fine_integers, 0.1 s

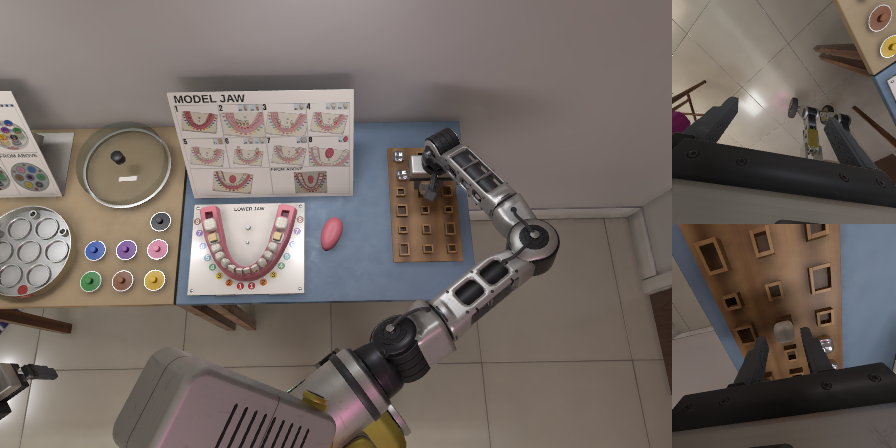R 317 -570 64, 0 -1 -100, 60 80 0, 42. L 414 375 259, 0 0 -100, 0 -100 0, 110. Base. Camera 60 -99 1207, 26 -19 -95, -61 -79 -1
31709,-56985,6383,9998,29757,-71,4190,41357,37525,25906,31414,0,1,11000,0,0,0

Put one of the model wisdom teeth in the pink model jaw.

31710,-56985,5684,9999,29757,-78,4190,41357,37525,25906,31415,0,0,11000,-20,0,-1
